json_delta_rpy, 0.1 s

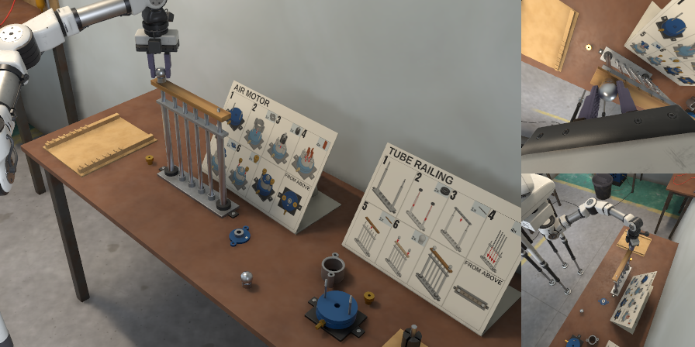R 820 152 347, 0 0 -100, 67 -75 0, 31. Base. Camera -102 -1143 1117, 58 57 -58, 70 -72 0

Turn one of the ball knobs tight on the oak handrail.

{"arm": {"rotation": {"roll": 0.1, "pitch": -0.1, "yaw": -11.7}, "grip": 0.18}}
